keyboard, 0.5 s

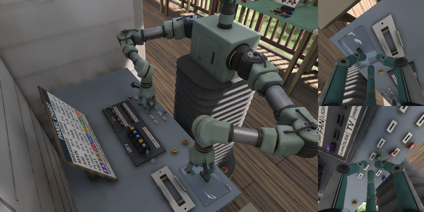R -69 839 876, 0 100 0, 85 0 52, 20, tips 0 -18 147, 15 9 146, -15 9 146. L 144 741 421, 0 100 0, -85 0 -53, 27, tips 0 22 147, 19 -11 147, -19 -11 147. Base. Camera 901, 0 69 72, 100 1 0

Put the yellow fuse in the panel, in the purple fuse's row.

R> d26 f20 w23 L> x1
